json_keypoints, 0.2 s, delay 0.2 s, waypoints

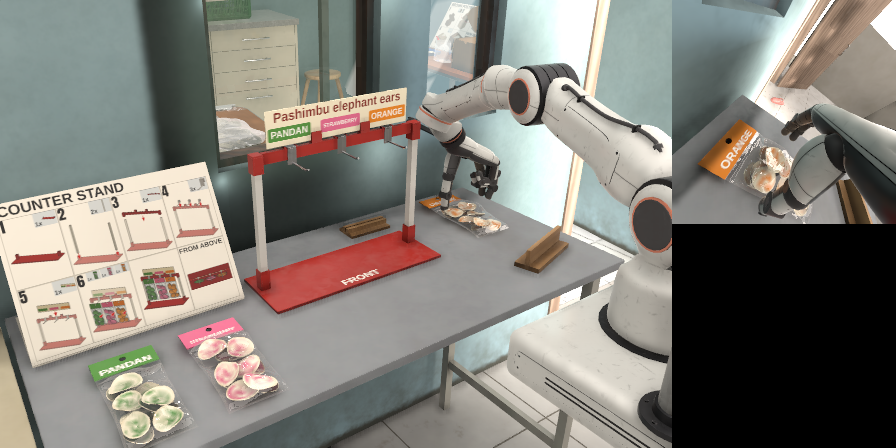R 792 -321 59, 0 -1 -100, -1 -100 1, 122, tips 21 -5 177, 34 138 178, 9 138 178, -14 57 94, -30 56 84. Base. Camera -327 810 722, 76 -49 -43, -54 -84 -1
{"arm": {"points": [792.5, -320.1, 179.3, 793.1, -250.2, 58.7, 791.3, -392.2, 60.0], "thumb": [21.1, -5.2, 176.5], "index": [33.9, 137.9, 178.2], "middle": [8.9, 138.2, 177.6], "ring": [-14.0, 57.2, 94.1], "little": [-30.2, 55.7, 84.3]}, "base": [0.0, 0.0, 0.000]}

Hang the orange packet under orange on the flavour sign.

{"arm": {"points": [791.8, -319.2, 138.8, 792.4, -249.7, 18.0, 790.9, -391.3, 19.5], "thumb": [21.1, -5.2, 176.6], "index": [33.1, 137.5, 178.1], "middle": [9.0, 138.4, 177.7], "ring": [-14.1, 57.4, 93.9], "little": [-30.6, 56.0, 82.5]}, "base": [0.1, 0.0, 0.000]}
